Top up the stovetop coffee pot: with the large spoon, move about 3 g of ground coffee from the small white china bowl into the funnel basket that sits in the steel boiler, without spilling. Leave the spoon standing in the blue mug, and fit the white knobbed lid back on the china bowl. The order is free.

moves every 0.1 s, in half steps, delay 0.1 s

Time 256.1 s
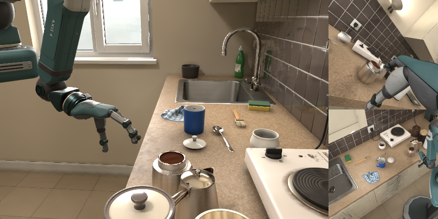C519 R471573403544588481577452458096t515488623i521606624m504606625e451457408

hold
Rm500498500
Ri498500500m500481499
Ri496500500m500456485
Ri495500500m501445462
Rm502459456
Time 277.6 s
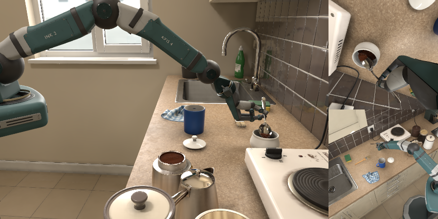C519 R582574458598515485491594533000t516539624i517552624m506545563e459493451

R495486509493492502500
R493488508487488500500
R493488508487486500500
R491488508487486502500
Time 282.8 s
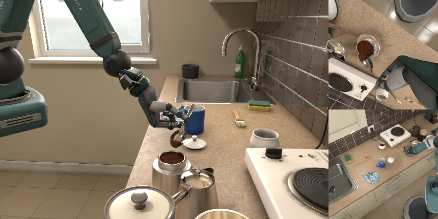C519 R512563415595516474487598515000t516539624i517552624m506545563e419452436

hold
R497500497
hold
hold
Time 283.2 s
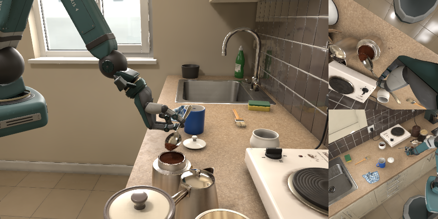C519 R510564413595516472487598515000t516539624i517552624m506545563e418452436

R502498499502504499500
R505498497507508496500
R507496496510512495500
R507494496512514493500
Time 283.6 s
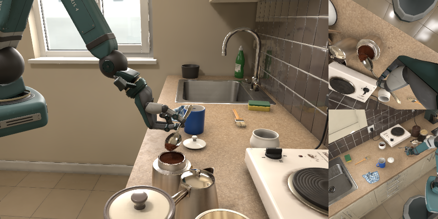C519 R511563413594516470489598518000t516539624i517552624m506545563e419452436

R508492494515516492500
R509492492517518492500
R509492492517518491500
R509494492517518491500
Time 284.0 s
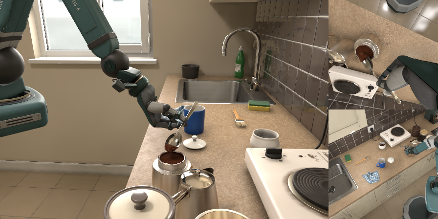C519 R512562411591515461497595530000t516539624i517552624m506545563e419452436

R507492492515516492500
R505492491513514491500
R504490493514514489500
R504490493514514489500
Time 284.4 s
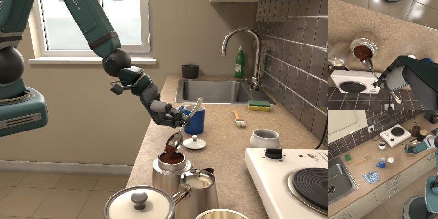C519 R514560409586514451508591540000t516539624i517552624m506545563e419452436

R504490493513512491500
R504492493511512491500
R504492493512512489500
R502492492514512489500
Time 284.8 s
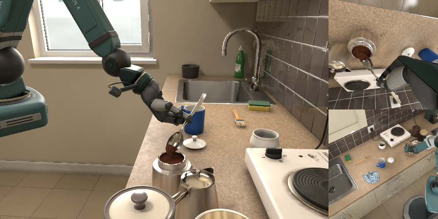C519 R514558407582513444519586547000t516539624i517552624m506545563e419452435

R500492492514512489500
R500490492512512489500
R500490492512510489500
R500490492512510487500
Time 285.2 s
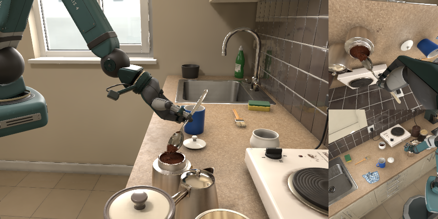C519 R515556405578512438531579553000t516539624i517552624m506545563e419452435

R498492491512510487500
R497492491512510487500
R497492491512510487500
R497492491512510487500t499511496
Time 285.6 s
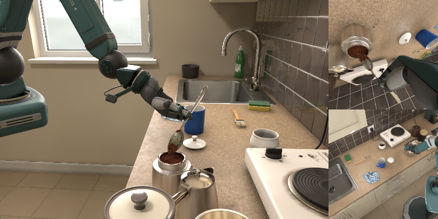C519 R514554403573510433542571557000t516539624i517552624m506545563e418452435

R495492490510510486500
R495492490511510484500
R493492489511510483500
R493492489511510483500
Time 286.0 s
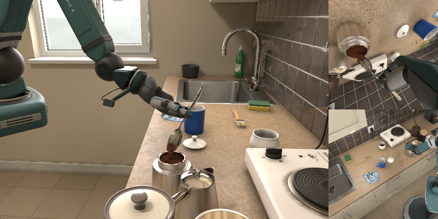C519 R513553401569509428554560559000t515540624i517552624m506545563e418452434

R490492491513510483500
R488494490513510483500
R489494488512508481500
R489494488513508479500
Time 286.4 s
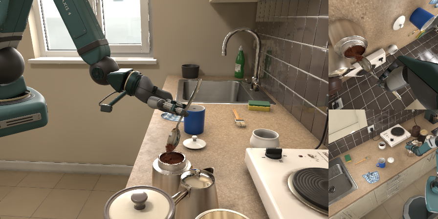C519 R511551399565507424565546560000t515540624i517552624m506545563e419453433

R488494490513508479500
R486492492513508479500
R486494492513506479500
R488496492510506480500
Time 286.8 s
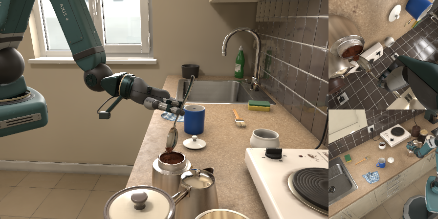C519 R508549397561505421575529559000t515540624i517552624m506545563e421454432

R490496491509504484500
R490494493506504485500
R491488495505502489500
R493484496504502493500
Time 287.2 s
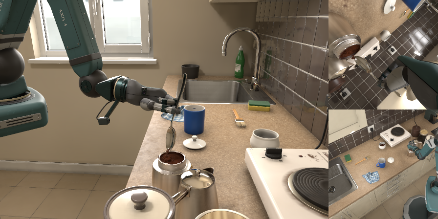C519 R506548395558503419580515558000t515540624i517552624m506545563e423455430

R497488497
hold
hold
Rt502511496
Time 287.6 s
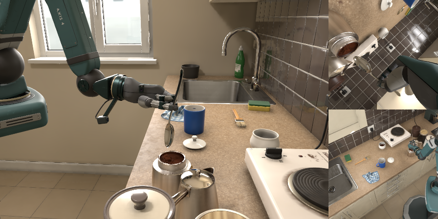C519 R505546394558503418581512558000t514540624i517552624m506545563e422454430

R502498501
R515492505500498500500
R533488510500496500500
R558494521499492502500
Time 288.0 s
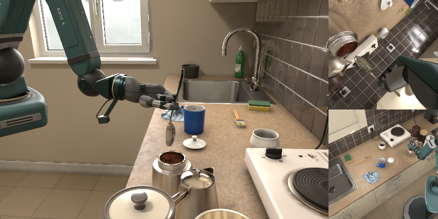C519 R506545395558503419581511558000t515540624i517552624m506545563e422454430

R580502532499490504500
R591508537497488503500
R591508544497488503500
R590508549499486504500
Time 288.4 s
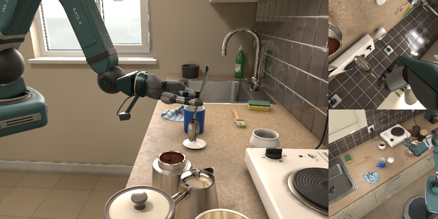C519 R522545400564503423576514563000t515540624i517552624m506545563e427458432

R589508553499488504500
R587508557499488502500
R586508561499486502500
R583506564497486503500
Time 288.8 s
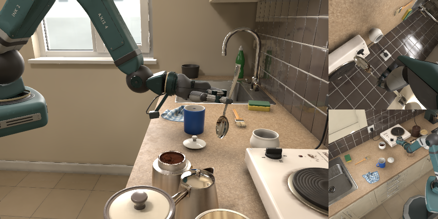C519 R541547410570503429570516570000t515540624i517552624m506545563e436463435

R581506566497488503500
R580508569499488504500
R577508573499488504500
R574508574498488501500
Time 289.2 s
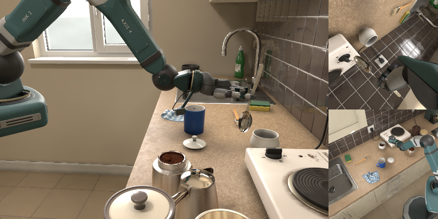C519 R559548423576504435563518575000t515540624i517552624m506545563e444471439

R572508575498488501500
R567508576497488503500
R560506572499490504500
R545504559499492502500
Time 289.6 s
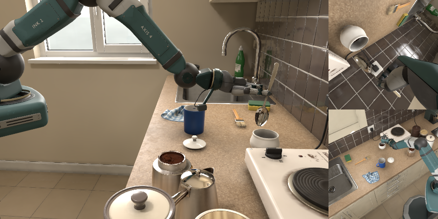C519 R575550438581504442556521580000t515540624i517552624m506545563e451479444

R529504542500494500500
R514502525
hold
hold
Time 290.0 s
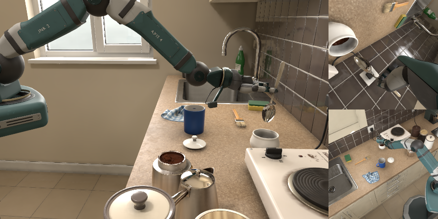C519 R583551447584504446553521582000t515540624i517552624m506545563e454485448

hold
R503524505495498503500
R507548506492498506500
R507558504494498505500
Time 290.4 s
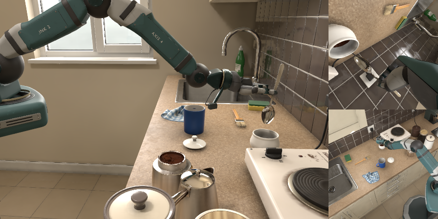C519 R583554447584504446551524582000t515540624i517552624m506545563e455486448

R503554503
R502548501498500501500
R500544500
R500542500500500500500
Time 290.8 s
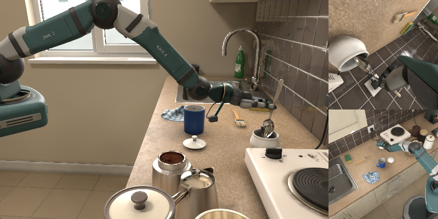C519 R584566448584505446550527582000t515540624i517552624m506545563e459493448

R502538501500500500500
R502528501497498503500t503511496
R501518502492498506500
R501506504489496507500
